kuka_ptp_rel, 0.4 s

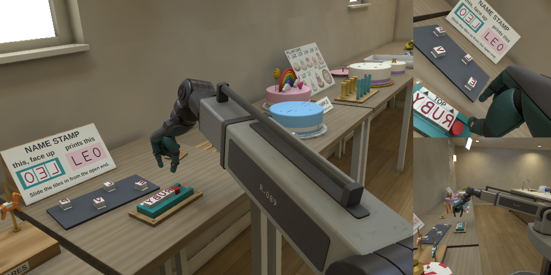R joints 20 101 101 17 -68 -28, 694 -168 958, 0 0 -100, 99 12 0, 13, tips 15 24 124, 15 70 123, 7 36 87, -9 31 78, -18 32 70. Torso joints 548. Base. Camera -41 364 1358, 69 -64 -34, -70 -71 -6

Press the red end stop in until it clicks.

PTP_REL {A1 0.02, A2 3.11, A3 6.7, A4 -0.32, A5 -2.98, A6 0.94}
GRIP(13.2)
